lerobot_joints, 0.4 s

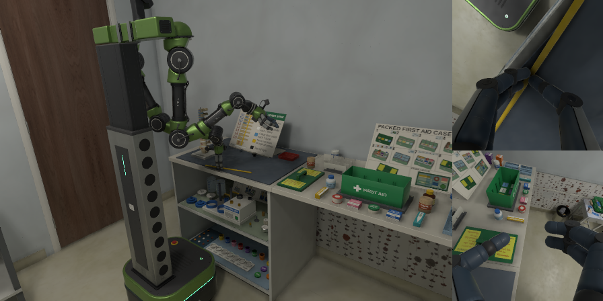R joints 46 -13 138 6 -69 97, 337 -578 1124, 5 -84 -54, -96 -19 21, 45, tips 0 -32 129, 12 30 130, -12 31 131. L joints -63 15 70 -40 -92 -80, 356 -158 826, 0 0 -100, 81 59 0, 2, tips 0 10 145, 12 -5 145, -12 -13 148. Torso joints 725. Base. Camera -877 -1377 1507, 69 65 -32, 67 -74 -6
{"right_j1.pos": 45.6, "right_j2.pos": -12.9, "right_j3.pos": 138.2, "right_j4.pos": 6.2, "right_j5.pos": -68.9, "right_j6.pos": 97.2, "right_grip.pos": 36, "right_thumb_x.pos": 0.0, "right_thumb_y.pos": -32.1, "right_thumb_z.pos": 129.2, "right_index_x.pos": 11.5, "right_index_y.pos": 30.1, "right_index_z.pos": 130.4, "right_middle_x.pos": -11.5, "right_middle_y.pos": 30.7, "right_middle_z.pos": 130.8, "left_j1.pos": -62.6, "left_j2.pos": 15.2, "left_j3.pos": 70.1, "left_j4.pos": -39.5, "left_j5.pos": -92.0, "left_j6.pos": -80.0, "left_grip.pos": 1, "left_thumb_x.pos": 0.0, "left_thumb_y.pos": 10.1, "left_thumb_z.pos": 145.5, "left_index_x.pos": 11.5, "left_index_y.pos": -4.8, "left_index_z.pos": 145.5, "left_middle_x.pos": -11.5, "left_middle_y.pos": -12.7, "left_middle_z.pos": 148.3, "t1.pos": 725.3, "forward.pos": 0.0, "left.pos": 0.0, "turn_left.pos": 0.0}

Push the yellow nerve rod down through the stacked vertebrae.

{"right_j1.pos": 45.5, "right_j2.pos": -12.8, "right_j3.pos": 138.1, "right_j4.pos": 6.1, "right_j5.pos": -69.0, "right_j6.pos": 97.3, "right_grip.pos": 36, "right_thumb_x.pos": 0.0, "right_thumb_y.pos": -32.1, "right_thumb_z.pos": 129.0, "right_index_x.pos": 11.5, "right_index_y.pos": 29.9, "right_index_z.pos": 129.7, "right_middle_x.pos": -11.5, "right_middle_y.pos": 31.2, "right_middle_z.pos": 130.5, "left_j1.pos": -61.8, "left_j2.pos": 18.8, "left_j3.pos": 64.7, "left_j4.pos": -36.4, "left_j5.pos": -100.3, "left_j6.pos": -66.4, "left_grip.pos": 0, "left_thumb_x.pos": 0.0, "left_thumb_y.pos": 5.0, "left_thumb_z.pos": 143.5, "left_index_x.pos": 11.5, "left_index_y.pos": -3.3, "left_index_z.pos": 144.5, "left_middle_x.pos": -11.5, "left_middle_y.pos": -2.8, "left_middle_z.pos": 145.1, "t1.pos": 725.0, "forward.pos": 0.0, "left.pos": 0.0, "turn_left.pos": 0.0}
